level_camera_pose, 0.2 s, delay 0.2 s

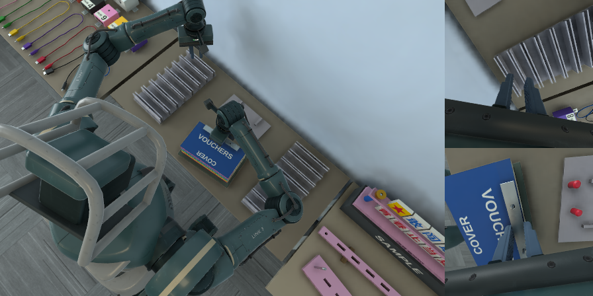R 37 945 365, -8 100 5, 57 1 82, 18. L -55 876 653, 0 100 0, -99 0 -12, 20. Base. Camera 1807, 4 95 32, 100 -4 0
R509736341492600505557501582018 L486719413500600500401500488020 B500500500

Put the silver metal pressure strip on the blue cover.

R509738341492600505557501582031
